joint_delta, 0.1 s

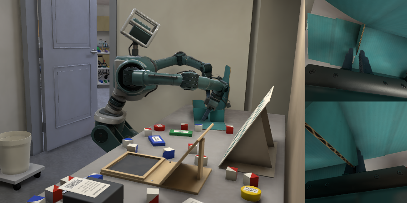R joints 91 19 -101 75 -65 94 -126, 445 -82 781, -42 1 -91, -1 -100 0, 3. L joints 107 40 -107 102 94 -78 61, 487 170 840, 14 1 -99, 1 -100 0, 16. Torso joints 245. Base. Camera 315 -1852 1218, -9 98 -19, 99 10 3

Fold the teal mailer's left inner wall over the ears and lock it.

R485494495489508505494503 L547541505500551456452497 T498 B500500500
